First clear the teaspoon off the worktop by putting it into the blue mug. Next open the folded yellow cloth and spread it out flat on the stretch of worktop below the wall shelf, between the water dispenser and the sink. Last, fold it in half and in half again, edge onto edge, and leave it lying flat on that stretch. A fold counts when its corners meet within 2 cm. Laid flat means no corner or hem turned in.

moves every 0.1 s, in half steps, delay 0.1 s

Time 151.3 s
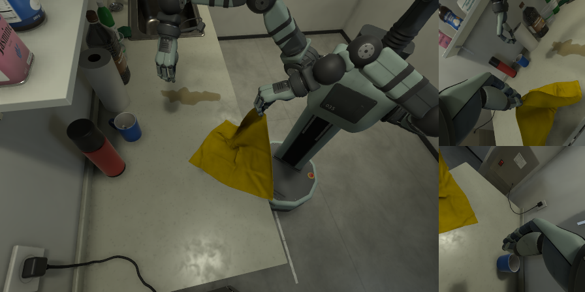C561 R472623380499600498479498402000t512535605i518544606m504543606r489542602e538578418 L540623352486599500599514501000t512469606i517458605m504460606r490462602e630587320

Rt501509497i499494498
Rt501505499i500496499m500499500
Rt501504499m500499500
Rt501504499
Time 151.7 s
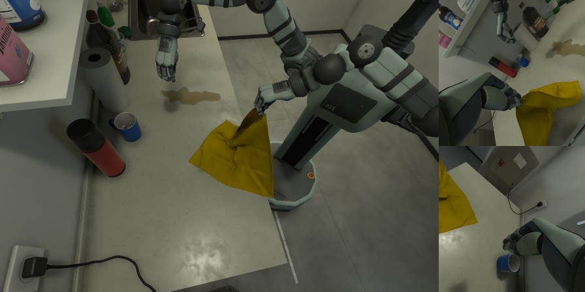C561 R472623380499600498479497402000t512536605i518544606m504543605r489542602e538578419 L540623352486599500599514501000t512469606i517458605m504460606r490462602e630587320

Rt501503499i500497499
hold
hold
hold
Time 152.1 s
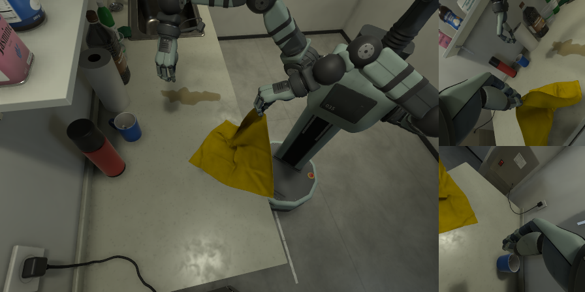C561 R472623380499600498479497402000t512535605i518542606m504542605r489542602e538578418 L540623352486599500599514501000t512469606i517458605m504460606r490462602e630587320

hold
hold
hold
hold
